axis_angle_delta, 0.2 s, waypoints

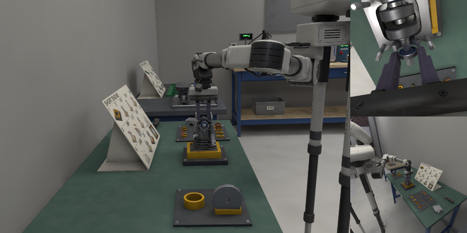R 615 -31 975, 1 0 -100, 100 -1 1, 27. Base. Camera 666 1247 1290, 5 -97 -23, -100 -4 -4

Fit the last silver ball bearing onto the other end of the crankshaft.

position: 0.0 0.0 0.0; rotation: 0.33 0.93 0.16 0.1; gripper: 4.2
base: 0.0 0.0 0.0
